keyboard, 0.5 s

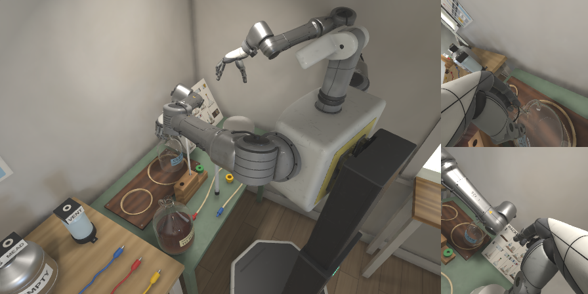R 49 587 1070, 0 100 0, -95 0 32, 104, tips 9 -10 133, 25 111 135, 6 113 135, -12 113 132. L -274 866 1019, -1 100 1, 78 0 63, 31, tips 15 -28 134, 25 -74 136, 6 -76 135, -11 -71 131. Base. Camera 1107, 0 69 73, 100 0 0

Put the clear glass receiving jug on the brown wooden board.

L> a1 r4 x18 thumb 1 -18 -6 index -1 9 -3 middle 0 5 -1
